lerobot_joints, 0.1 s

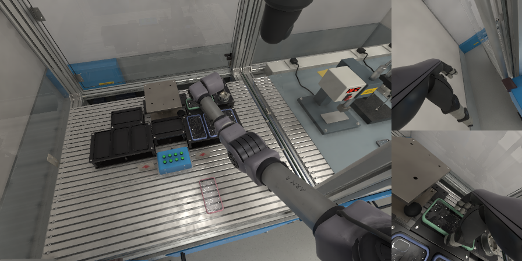R joints 51 15 37 0 -53 17, 707 -467 895, 0 1 -100, 91 -42 -1, 65, tips 16 6 125, 24 86 126, 5 87 125, -14 86 122, -35 81 109. L joints 46 64 95 68 -100 -4, 499 574 1250, 3 4 -100, -99 16 -3, 96, tips 15 12 123, 26 -105 124, 5 -106 125, -16 -106 122, -40 -102 103. Torso joints 479. Base. Camera 216 -45 1581, 44 -35 -83, -62 -78 0
{"right_j1.pos": 51.1, "right_j2.pos": 14.7, "right_j3.pos": 37.0, "right_j4.pos": -0.4, "right_j5.pos": -53.4, "right_j6.pos": 16.6, "right_grip.pos": 68, "right_thumb_x.pos": 15.9, "right_thumb_y.pos": 6.2, "right_thumb_z.pos": 124.7, "right_index_x.pos": 24.1, "right_index_y.pos": 86.5, "right_index_z.pos": 125.5, "right_middle_x.pos": 5.0, "right_middle_y.pos": 86.7, "right_middle_z.pos": 125.5, "right_ring_x.pos": -14.3, "right_ring_y.pos": 86.1, "right_ring_z.pos": 121.8, "right_little_x.pos": -35.2, "right_little_y.pos": 81.2, "right_little_z.pos": 109.0, "left_j1.pos": 46.3, "left_j2.pos": 63.9, "left_j3.pos": 94.9, "left_j4.pos": 68.3, "left_j5.pos": -99.8, "left_j6.pos": -4.0, "left_grip.pos": 100, "left_thumb_x.pos": 15.0, "left_thumb_y.pos": 12.0, "left_thumb_z.pos": 123.1, "left_index_x.pos": 25.9, "left_index_y.pos": -105.4, "left_index_z.pos": 124.4, "left_middle_x.pos": 5.0, "left_middle_y.pos": -106.2, "left_middle_z.pos": 125.3, "left_ring_x.pos": -16.1, "left_ring_y.pos": -106.4, "left_ring_z.pos": 121.7, "left_little_x.pos": -39.7, "left_little_y.pos": -102.0, "left_little_z.pos": 103.2, "t1.pos": 479.1, "forward.pos": 0.0, "left.pos": 0.0, "turn_left.pos": 0.0}

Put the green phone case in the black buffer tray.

{"right_j1.pos": 51.1, "right_j2.pos": 14.5, "right_j3.pos": 36.1, "right_j4.pos": -0.9, "right_j5.pos": -52.4, "right_j6.pos": 16.8, "right_grip.pos": 52, "right_thumb_x.pos": 17.0, "right_thumb_y.pos": 21.2, "right_thumb_z.pos": 124.4, "right_index_x.pos": 23.1, "right_index_y.pos": 78.7, "right_index_z.pos": 125.3, "right_middle_x.pos": 5.0, "right_middle_y.pos": 82.2, "right_middle_z.pos": 124.3, "right_ring_x.pos": -14.3, "right_ring_y.pos": 85.1, "right_ring_z.pos": 121.7, "right_little_x.pos": -35.6, "right_little_y.pos": 81.0, "right_little_z.pos": 109.0, "left_j1.pos": 46.3, "left_j2.pos": 64.0, "left_j3.pos": 94.9, "left_j4.pos": 68.4, "left_j5.pos": -99.7, "left_j6.pos": -4.0, "left_grip.pos": 100, "left_thumb_x.pos": 15.0, "left_thumb_y.pos": 11.9, "left_thumb_z.pos": 123.1, "left_index_x.pos": 25.9, "left_index_y.pos": -105.4, "left_index_z.pos": 124.4, "left_middle_x.pos": 5.0, "left_middle_y.pos": -106.2, "left_middle_z.pos": 125.3, "left_ring_x.pos": -16.1, "left_ring_y.pos": -106.4, "left_ring_z.pos": 121.7, "left_little_x.pos": -39.7, "left_little_y.pos": -102.0, "left_little_z.pos": 103.2, "t1.pos": 479.1, "forward.pos": 0.0, "left.pos": 0.2, "turn_left.pos": 0.0}
